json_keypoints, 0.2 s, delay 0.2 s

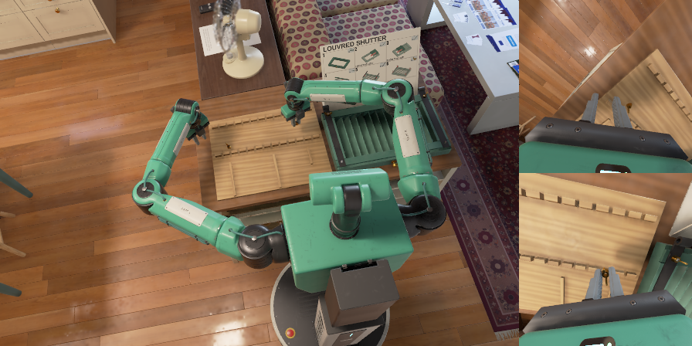R 653 17 103, 0 1 -100, 34 -94 -1, 14. L 654 423 113, -1 -1 -100, 57 -82 0, 27. Base. Camera -295 193 1504, 47 1 -88, -16 -98 -10
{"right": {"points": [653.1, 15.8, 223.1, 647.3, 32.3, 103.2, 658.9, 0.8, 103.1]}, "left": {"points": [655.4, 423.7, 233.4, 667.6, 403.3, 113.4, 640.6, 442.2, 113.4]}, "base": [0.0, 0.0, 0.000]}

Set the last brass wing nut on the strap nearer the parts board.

{"right": {"points": [612.7, -99.4, 222.6, 605.8, -91.4, 102.6, 618.4, -106.9, 102.5]}, "left": {"points": [655.0, 423.8, 233.3, 667.3, 403.5, 113.4, 640.4, 442.4, 113.3]}}
